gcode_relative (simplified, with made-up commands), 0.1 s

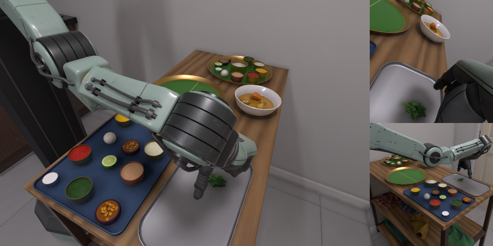R 774 95 72, 0 -1 -100, 8 100 -1, 82, tips 19 -13 147, 20 123 149, 8 52 92, -13 48 79. Base. Camera 874 -172 456, -46 60 -65, 77 63 4

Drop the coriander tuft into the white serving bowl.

G91 G1 X0.0 Y0.0 Z0.0 A0.0 B0.0 C0.0 S76.2
M100 (thumb) 0.0 6.1 0.5
M100 (index) -0.7 -3.2 0.9
